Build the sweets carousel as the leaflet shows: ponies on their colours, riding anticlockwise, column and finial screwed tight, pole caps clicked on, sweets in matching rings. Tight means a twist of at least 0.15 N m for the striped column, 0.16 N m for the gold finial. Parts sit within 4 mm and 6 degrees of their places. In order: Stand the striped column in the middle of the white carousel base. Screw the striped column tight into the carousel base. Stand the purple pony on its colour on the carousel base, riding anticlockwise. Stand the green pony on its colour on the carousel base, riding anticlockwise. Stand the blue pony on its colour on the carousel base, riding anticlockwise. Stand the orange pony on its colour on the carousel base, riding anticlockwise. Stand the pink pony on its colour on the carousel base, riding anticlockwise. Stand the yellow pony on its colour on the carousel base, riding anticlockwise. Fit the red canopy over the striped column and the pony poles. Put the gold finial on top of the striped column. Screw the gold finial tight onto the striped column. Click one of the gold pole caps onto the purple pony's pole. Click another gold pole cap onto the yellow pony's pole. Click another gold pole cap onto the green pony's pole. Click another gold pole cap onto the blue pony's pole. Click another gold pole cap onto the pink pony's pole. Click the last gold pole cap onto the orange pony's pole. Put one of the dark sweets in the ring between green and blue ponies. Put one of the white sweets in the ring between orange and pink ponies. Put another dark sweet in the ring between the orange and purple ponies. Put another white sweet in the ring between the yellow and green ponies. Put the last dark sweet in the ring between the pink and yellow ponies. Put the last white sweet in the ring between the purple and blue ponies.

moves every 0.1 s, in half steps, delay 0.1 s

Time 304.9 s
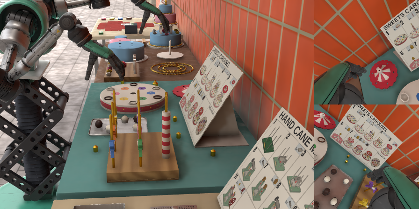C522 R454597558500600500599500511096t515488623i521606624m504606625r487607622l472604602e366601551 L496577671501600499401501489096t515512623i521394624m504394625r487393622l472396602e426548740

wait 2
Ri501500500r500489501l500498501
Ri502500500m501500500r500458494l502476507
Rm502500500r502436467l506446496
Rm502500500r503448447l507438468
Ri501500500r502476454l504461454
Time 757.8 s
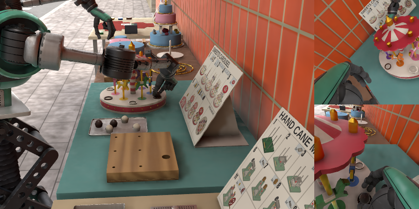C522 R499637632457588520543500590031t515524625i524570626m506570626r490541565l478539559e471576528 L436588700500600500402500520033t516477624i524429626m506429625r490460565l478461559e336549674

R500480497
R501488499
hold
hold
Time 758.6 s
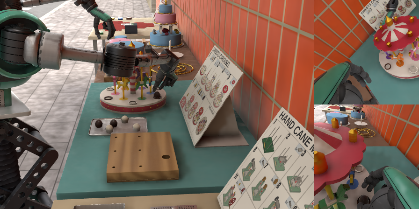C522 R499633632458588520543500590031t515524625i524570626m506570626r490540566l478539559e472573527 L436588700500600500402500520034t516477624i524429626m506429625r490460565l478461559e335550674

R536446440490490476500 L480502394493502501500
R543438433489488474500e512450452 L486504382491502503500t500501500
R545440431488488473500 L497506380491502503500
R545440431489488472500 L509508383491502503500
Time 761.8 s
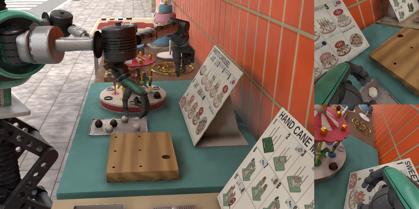C522 R522605599500600500526500597031t515524625i524570626m506570626r490540566l478539559e475555503 L479636569491594467404500527040t515481624i524425625m506426625r490460565l478461559e398564644

hold
L500500500
hold
hold
L500500500
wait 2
L506512494
L511524489
L511538489
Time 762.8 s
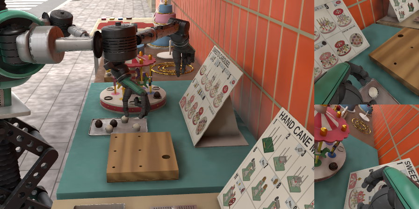C522 R522605599500600500526500597031t515524625i524570626m506570626r490540566l478539559e475555503 L480637569491594468404500527040t515481624i524425625m506426625r490460565l478461559e399565644

L507544490
L504540496
L500528497
L499514501
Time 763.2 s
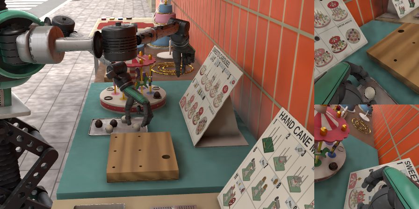C522 R522605599500600500526500597031t515524625i524570626m506570626r490540566l478539559e475555503 L482645567490594467404500528040t515481624i524425625m506426625r490460565l478461559e400570640

hold
hold
hold
Lt500495500i500505500m500504500
hold
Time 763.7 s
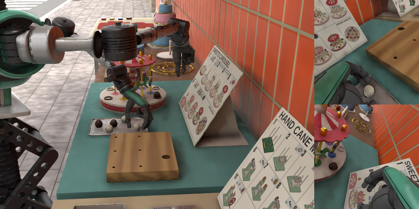C522 R522605599500600500526500597031t515524625i524570626m506570626r490540566l478539559e475555503 L481647567491594468404500527040t515481624i524425625m506426625r490460565l478461559e400571640

Lt500495500i500506500m500504500
Lt500496500i500506500m500504500
Lt500496500i500506500m500504500
Lt500496500i500506500m500504500
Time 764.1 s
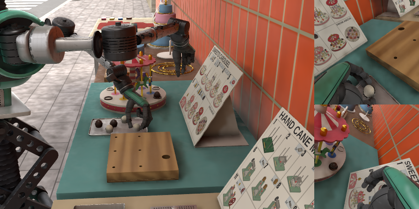C522 R522605599500600500526500597031t515524625i524570626m506570626r490540566l478539559e475555503 L481647567491594467404500527030t515476624i524431626m506430625r490460565l478461559e400571640

Lt500496500i500506500m500504500
Lt500501500i500501500m500504501
L500500500t500499499i499503499m500499500
Lt501494498i499504498m500501499r500499499l501500499
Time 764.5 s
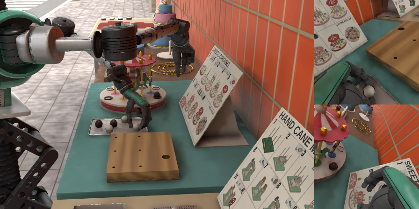C522 R522605599500600500526500597031t515524625i524570626m506570626r490540566l478539559e475555503 L481647567491594467404500527024t515474625i524436626m506434625r490460565l478461559e400571640

L500500500t501493499i499504499m500500499r500499498l501500498
Lr500500497
Lr500500497l500500497
hold
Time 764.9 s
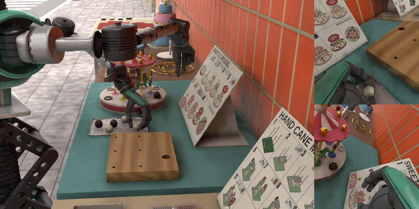C522 R522605599500600500526500597031t515524625i524570626m506570626r490540566l478539559e475555503 L482647567491594467404500527023t515473624i524436626m506434625r490460564l479461558e400571640

Lr500499498
L500496500
L500478500
L496456501500498500500e498466513
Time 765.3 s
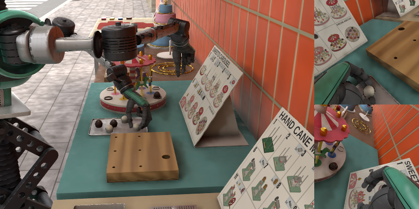C522 R522605599500600500526500597031t515524625i524570626m506570626r490540566l478539559e475555503 L482646567491594467404500527023t515473624i524436626m506434625r490459561l479460555e400571640

L476438512500488500500
L449434528500478500500
L423450547500472500500
L406472561500472500500
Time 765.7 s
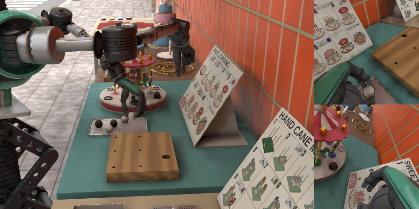C522 R522605599500600500526500597031t515524625i524570626m506570626r490540566l478539559e475555503 L476634571495594467402501518023t515473624i524436626m506434625r490459561l479460555e397562646

L404486574499472501500
L410488582499472501500
L420490592500470503500e400496567
L428490598500470503500e396492557
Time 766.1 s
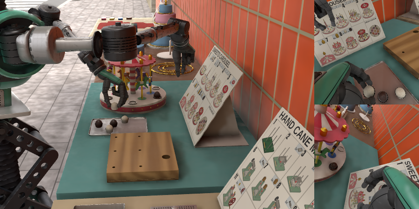C522 R522605600500600500526500597031t515524625i524570626m506570626r490540566l478539559e475555503 L458631586502594466400501497023t515473624i524436626m506434625r490459561l479460555e380561662

L439488604500472503500e395490547
L445488610501472501500e392490538
L449488611501472501500e394490528
L450490612501470501500e389492521
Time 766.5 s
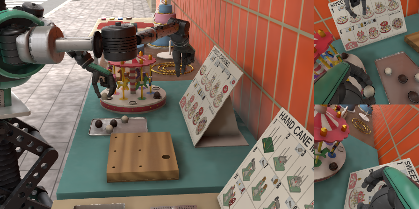C522 R522605599500600500526500597031t515524625i524570626m506570626r490540566l478539559e475555503 L446629607509594467403501477023t515473624i524436626m506434625r490459561l479460555e359559672

L456488613500470503500e392494513
L460490614499470501500e402496503
L470488616500472500500e417492497
L481488619501472501500
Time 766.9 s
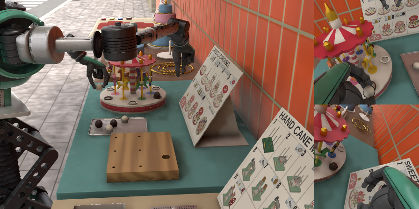C522 R522605599500600500526500597031t515524625i524570626m506570626r490540566l478539559e475555503 L438626630515594469409500458023t515473624i524436626m506434625r490459561l479460555e338558675

L498488619501470501500
L514492615500470500500
L531506604500472500500
L541524585501472501500
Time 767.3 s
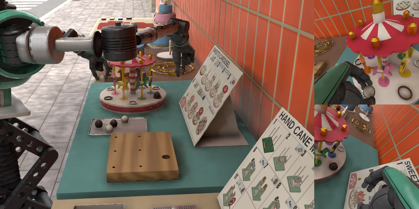C522 R522605599500600500526500597031t515524625i524570626m506570626r490540566l478539559e475555503 L438624654521594472420500440023t515473624i524436626m506434625r490459561l479460555e328557674

L538534547501478501500
L525536514503486500500
L511524497501494499500
hold
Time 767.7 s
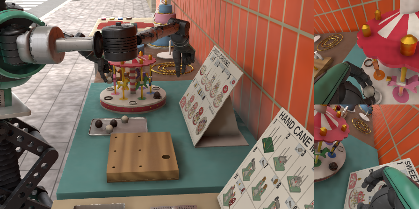C522 R522605600500600500526500597031t515524625i524570626m506570626r490540566l478539559e475555503 L445631662524594476428500431023t515473624i524436626m506434625r490459561l479460555e335559675

hold
hold
hold
L500508492
L500516486
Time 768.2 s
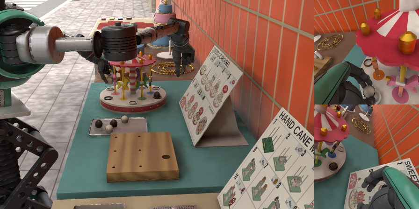C522 R522605599500600500526500597031t515524625i524570626m506570626r490540566l478539559e475555503 L445631662524594476428500430023t515473624i524436626m506434625r490459561l479460555e336559675

L499522487e511502500
L499520496
L500516503
L501514504
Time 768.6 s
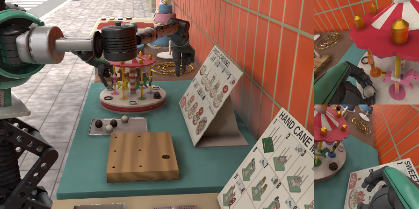C522 R522605599500600500526500597031t515524625i524570626m506570626r490540566l478539559e475555503 L445635660524594476428501430023t515473624i524436626m506434625r490459561l479460555e338560675

L503512503
L503510503
hold
hold
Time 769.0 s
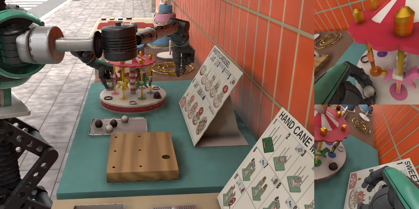C522 R522605600500600500526500597031t515524625i524570626m506570626r490540566l478539559e475555503 L446637661524594476428501430023t515473625i524436626m506434625r490459561l479460555e338561675

L500502500
hold
Lt500495499i500503499m500502499l500499499
Lt500498500i500502500m500501500
L500500500t501500500i499500500m500500501l500501500
Lt500501500i500499500m500499500l500501501
L499498499t500502500i500498500m500498500
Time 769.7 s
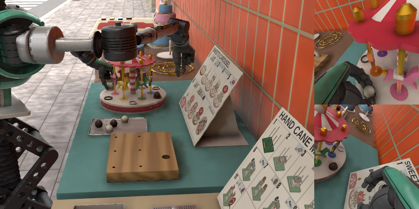C522 R522605599500600500526500597031t515524625i524570626m506570626r490540566l478539559e475555503 L446638661524594476428501430024t515474625i524436626m506434625r490459561l478460555e339561675

L497488500t500502500i500497500m500497500
L493470504t500503500i500497500m500496500
L482450501500508500500t500506500i500491500m500492500r500500502l501500501
L466434491500520500500m500495500l501500502
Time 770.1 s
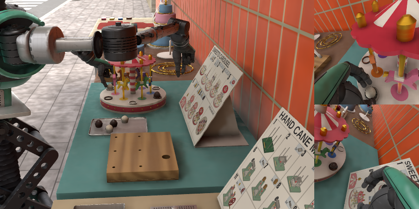C522 R522605600500600500526500597031t515524625i524570626m506570626r490540566l478539559e475555503 L445634662524594476428501430030t515477625i524432626m506430625r490459561l478461556e337560675

L457444470500530500500i500494499
L453472440500536500500t500501500m500499500r500500502l500500502
L459498415499538501500r500500502l500500502e470496495
L473510401499538501500r500500502e494498500
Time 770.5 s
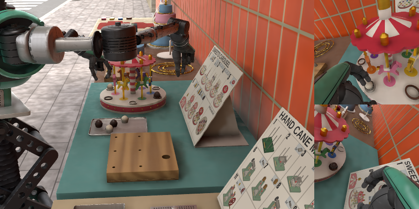C522 R522605599500600500526500597031t515524625i524570626m506570626r490540566l478539559e475555503 L436626653519594472415501447040t515481625i524425625m506426625r490459563l479461558e327558674

L493512398499538501500r500500502e524496505
L508516397500540500500i500501500r500501501e547500508
L523514400500540500500r500501501e566498508
L532514401500538500500e583494505
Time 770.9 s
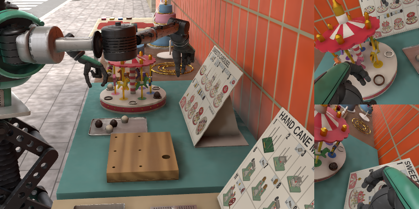C522 R522605599500600500526500597031t515524625i524570626m506570626r490540566l478539559e475555503 L435628633510594468404500471040t515481625i524425625m506425625r490459566l479461559e330557674

L541512404497538500500
L545514406499538499500
L546514407499538499500
L546512407500536500500e608490476
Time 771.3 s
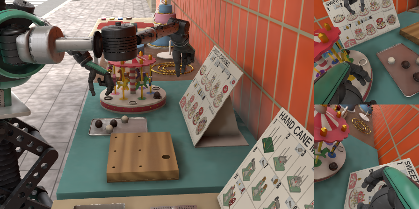C522 R522605599500600500526500597031t515524625i524570626m506570626r490540566l478539559e475555503 L442631613501594466400500498040t515481625i524426625m506425625r490460566l479461559e348556674

L548512409500536500500e608490467
L549512407500538500500e604494460
L546512407499538499500e597504453
L546510410499536499500
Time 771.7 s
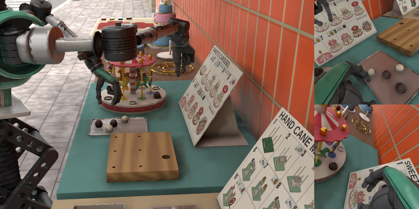C522 R522605599500600500526500597031t515524625i524570626m506570626r490540566l478539559e475555503 L452634595491594467403499524040t515481625i524426625m506425625r490460566l479461559e370555668

L539510423499530499500
L529508444500522500500
L516504468501512499500
L507500487500506497500
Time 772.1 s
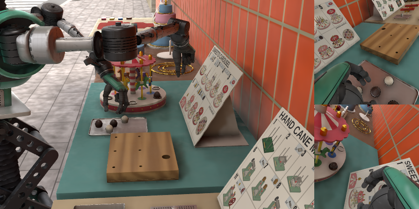C522 R522605599500600500526500597031t515524625i524570626m506570626r490540566l478539559e475555503 L459636580485594469409499542040t515481625i524426625m506425625r490460566l479461559e385559659

hold
hold
hold
L497512494
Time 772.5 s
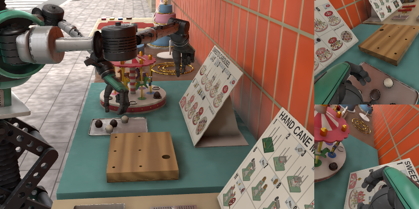C522 R522605600500600500526500597031t515524625i524570626m506570626r490540566l478539559e475555503 L459636579485594470410500544040t515481625i524426625m506425625r490460566l479461559e386560658

L494526489
L496540487e514512489
L497542491
L499538496
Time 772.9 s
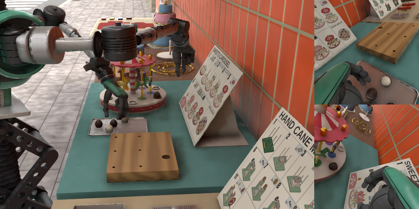C522 R522605599500600500526500597031t515524625i524570626m506570626r490540566l478539559e475555503 L458642578485594470410500544040t515481625i524426625m506425625r490460566l479461559e387562657

L499526499
L500514500
hold
hold
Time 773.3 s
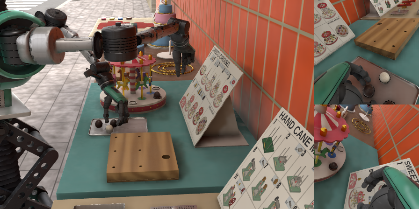C522 R522605599500600500526500597031t515524625i524570626m506570626r490540566l478539559e475555503 L458647577485594469410500544040t515481625i524426625m506425625r490460566l479461559e388565656

hold
Lt500494500i500504500m500505500
hold
Lt500494500i500504500m500505500
Lt500495500i500504500m500505500
Lt500495500i500504500m500505500
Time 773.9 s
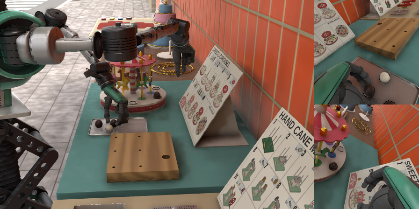C522 R522605599500600500526500597031t515524625i524570626m506570626r490540566l478539559e475555503 L458647577486594469410500544031t515476625i524429625m506430625r490460566l479461559e388565656

Lt500495500i500504500m500505500
Lt500498500i500504500m500502500
Lt500500499i500504500m500500499
Lt500497499i499500500m500501499
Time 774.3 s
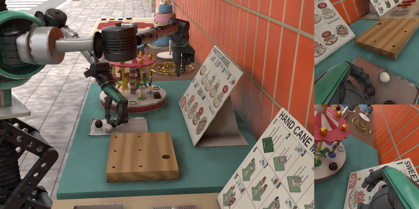C522 R522605599500600500526500597031t515524625i524570626m506570626r490540566l478539559e475555503 L458647577486594469410500544023t515472625i524434625m506434626r490460566l479461559e388565656

Lt501492498i499500499m500503499r500500498l500500499
Li499500500r500500497l500500498
Lt500494499l501500497
Li500503500r500500497
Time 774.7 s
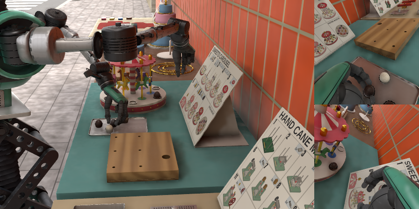C522 R522605599500600500526500597031t515524625i524570626m506570626r490540566l478539559e475555503 L458647577486594469410500544023t515471624i524433625m506434625r490460564l478461558e388565656

Lr500499498l500499498
hold
L500498500
L500480500
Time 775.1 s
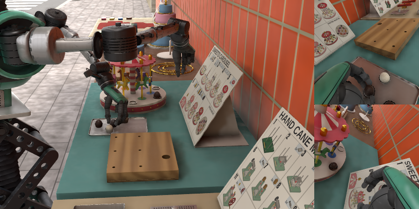C522 R522605599500600500526500597031t515524625i524570626m506570626r490540566l478539559e475555503 L458647577486594469410500544022t515471625i524434626m506434625r490459562l478460555e388565656

L500456500
L499424501500496500500e490454510
L499402504e484440513
L500388508500494500500
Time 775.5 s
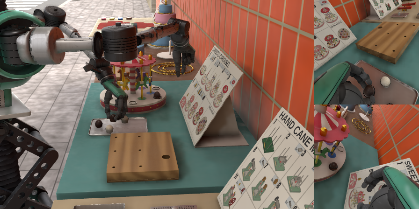C522 R522605599500600500526500597031t515524625i524570626m506570626r490540566l478539559e475555503 L458639577486594469410500543022t515471625i524434626m506434625r490459561l478460555e387560657

L498384513500494500500
L497384520500494503500
L498384530500494503500e460450519
L497390542500494500500e459456518
